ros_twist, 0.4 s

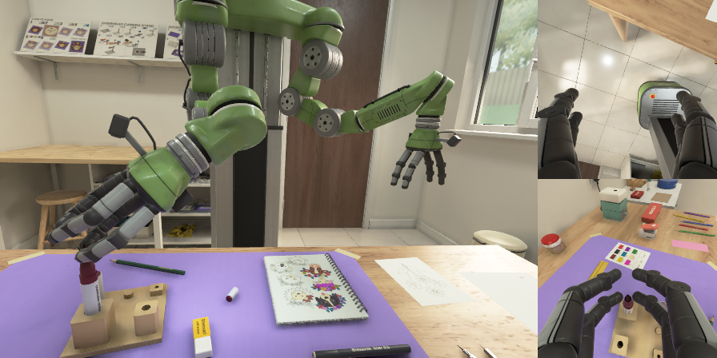R 548 -440 151, 7 -82 -57, -100 -9 0, 13, tips 18 -15 147, 18 14 146, -18 14 146, -18 -14 146. L 398 349 133, 0 0 -100, 0 -100 0, 126, tips 18 74 147, 18 -74 147, -18 -74 147, -18 74 147. Base. Camera 914 -351 301, -89 39 -23, 40 92 3

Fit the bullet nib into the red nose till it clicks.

right_twist: {linear: {x: -0.007, y: 0.007, z: 0.043}, angular: {x: -0.35, y: -0.02, z: -0.19}}
right_gripper: {position: 0.016}
right_thumb: {thumb_x: 0.000, thumb_y: 0.000, thumb_z: 0.000}
right_index: {index_x: 0.000, index_y: 0.000, index_z: 0.000}
right_middle: {middle_x: 0.000, middle_y: 0.000, middle_z: 0.000}
right_ring: {ring_x: 0.000, ring_y: 0.000, ring_z: 0.000}
left_twist: {linear: {x: 0.000, y: 0.000, z: 0.000}, angular: {x: 0.00, y: 0.00, z: 0.00}}
left_gripper: {position: 0.126}
left_thumb: {thumb_x: 0.000, thumb_y: 0.000, thumb_z: 0.000}
left_index: {index_x: 0.000, index_y: 0.000, index_z: 0.000}
left_middle: {middle_x: 0.000, middle_y: 0.000, middle_z: 0.000}
left_ring: {ring_x: 0.000, ring_y: 0.000, ring_z: 0.000}
cmd_vel: {linear: {x: 0.000, y: 0.000}, angular: {z: 0.000}}
